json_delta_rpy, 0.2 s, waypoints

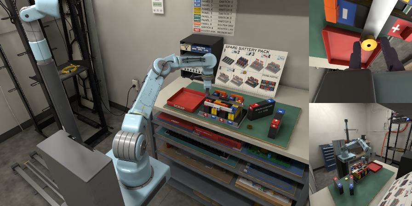R 720 -27 135, 0 0 -100, -89 -45 0, 36. Base. Camera -374 -525 836, 64 54 -54, 60 -80 -9

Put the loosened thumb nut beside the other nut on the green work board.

{"arm": {"position": {"x": -0.2, "y": -14.9, "z": -0.4}, "rotation": {"roll": -0.1, "pitch": 0.0, "yaw": -54.8}}, "base": {"forward": 0.3, "left": 0.6, "turn_left": 0.0}}
